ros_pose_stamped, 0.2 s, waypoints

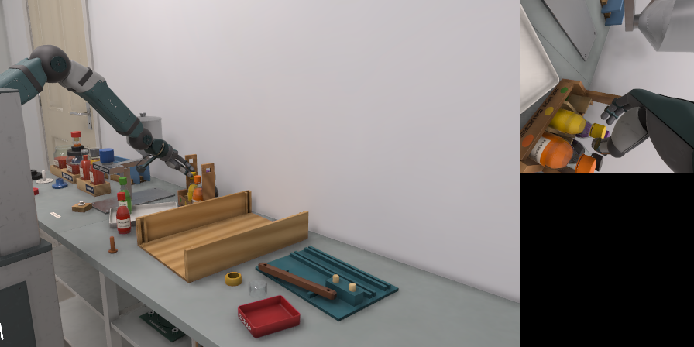R 45 -733 143, -53 -53 -66, 71 -70 0, 36, tips 15 21 124, 24 73 125, 7 73 125. Base. Camera -1130 279 555, 62 -74 -26, -77 -64 0
pose: {position: {x: 0.0454, y: -0.7329, z: 0.1435}, orientation: {x: 0.841, y: 0.354, z: -0.379, w: 0.156}}
gripper: {position: 0.0362}
thumb: {thumb_x: 0.0148, thumb_y: 0.0213, thumb_z: 0.1242}
index: {index_x: 0.0238, index_y: 0.0726, index_z: 0.1253}
middle: {middle_x: 0.0069, middle_y: 0.0725, middle_z: 0.1254}
base: {forward: 0.0000, left: 0.0000, turn_left: 0.000}

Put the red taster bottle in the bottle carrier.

pose: {position: {x: 0.0540, y: -0.7217, z: 0.1672}, orientation: {x: 0.843, y: 0.353, z: -0.373, w: 0.159}}
gripper: {position: 0.0361}
thumb: {thumb_x: 0.0148, thumb_y: 0.0215, thumb_z: 0.1242}
index: {index_x: 0.0237, index_y: 0.0728, index_z: 0.1253}
middle: {middle_x: 0.0068, middle_y: 0.0724, middle_z: 0.1254}
